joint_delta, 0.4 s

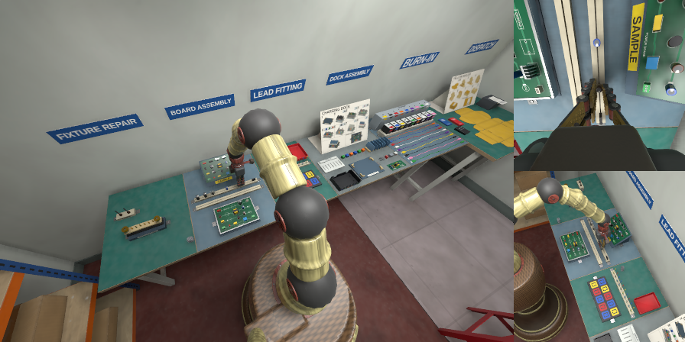R joints 1 31 32 83 -1 34 -87, 635 -12 845, 0 -1 -100, 100 -6 0, 11. Torso joints 261. Base. Camera 47 159 1745, 55 -26 -79, -43 -90 0

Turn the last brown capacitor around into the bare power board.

R502471500521507506575497 B500500500
